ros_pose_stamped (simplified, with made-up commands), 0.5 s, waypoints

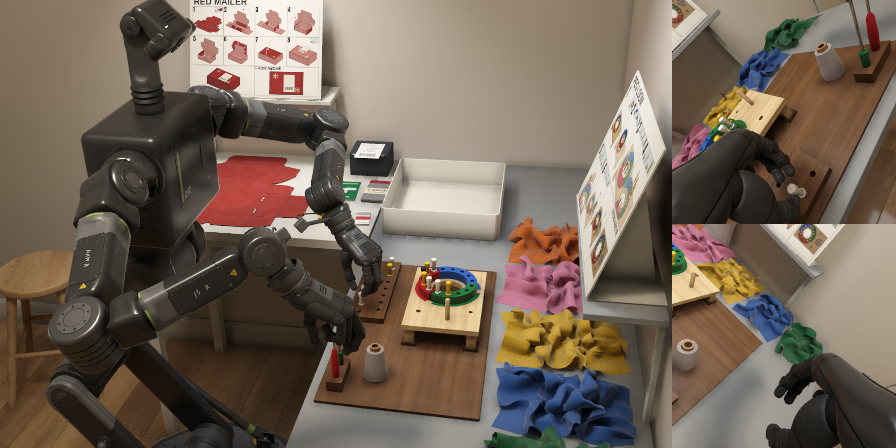R 456 -351 210, 0 0 -100, 98 18 0, 30, tips 15 24 124, 23 69 126, 6 69 125, -10 40 66, -21 39 59. L 410 61 66, 0 0 -100, -89 47 0, 20, tips 15 -29 124, 24 -65 125, 7 -65 125, -10 -40 66, -21 -39 59. Base. Camera 767 -1459 1039, -23 86 -46, 97 23 -5
right_pose: {position: {x: 0.4560, y: -0.3512, z: 0.2099}, orientation: {x: 0.639, y: 0.769, z: 0.000, w: 0.001}}
right_gripper: {position: 0.0297}
right_thumb: {thumb_x: 0.0148, thumb_y: 0.0245, thumb_z: 0.1242}
right_index: {index_x: 0.0234, index_y: 0.0689, index_z: 0.1256}
right_middle: {middle_x: 0.0063, middle_y: 0.0694, middle_z: 0.1254}
right_ring: {ring_x: -0.0098, ring_y: 0.0399, ring_z: 0.0660}
right_little: {little_x: -0.0211, little_y: 0.0388, little_z: 0.0593}
left_pose: {position: {x: 0.4100, y: 0.0611, z: 0.0663}, orientation: {x: -0.517, y: 0.856, z: 0.000, w: 0.000}}
left_gripper: {position: 0.0205}
left_thumb: {thumb_x: 0.0149, thumb_y: -0.0294, thumb_z: 0.1241}
left_index: {index_x: 0.0238, index_y: -0.0647, index_z: 0.1251}
left_middle: {middle_x: 0.0067, middle_y: -0.0651, middle_z: 0.1248}
left_ring: {ring_x: -0.0098, ring_y: -0.0403, ring_z: 0.0658}
left_little: {little_x: -0.0213, little_y: -0.0390, little_z: 0.0593}
base: {forward: 0.0000, left: 0.0000, turn_left: 0.000}

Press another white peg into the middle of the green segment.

right_gripper: {position: 0.0293}
right_thumb: {thumb_x: 0.0150, thumb_y: 0.0244, thumb_z: 0.1242}
right_middle: {middle_x: 0.0062, middle_y: 0.0688, middle_z: 0.1254}
right_ring: {ring_x: -0.0099, ring_y: 0.0398, ring_z: 0.0660}
right_little: {little_x: -0.0216, little_y: 0.0388, little_z: 0.0594}
left_pose: {position: {x: 0.4110, y: 0.0614, z: 0.0543}, orientation: {x: -0.517, y: 0.856, z: 0.000, w: 0.000}}
left_gripper: {position: 0.0113}
left_thumb: {thumb_x: 0.0150, thumb_y: -0.0343, thumb_z: 0.1241}
left_index: {index_x: 0.0238, index_y: -0.0603, index_z: 0.1251}
left_middle: {middle_x: 0.0066, middle_y: -0.0608, middle_z: 0.1248}
left_ring: {ring_x: -0.0098, ring_y: -0.0403, ring_z: 0.0668}
left_little: {little_x: -0.0213, little_y: -0.0390, little_z: 0.0603}
base: {forward: 0.0000, left: -0.0001, turn_left: 0.000}
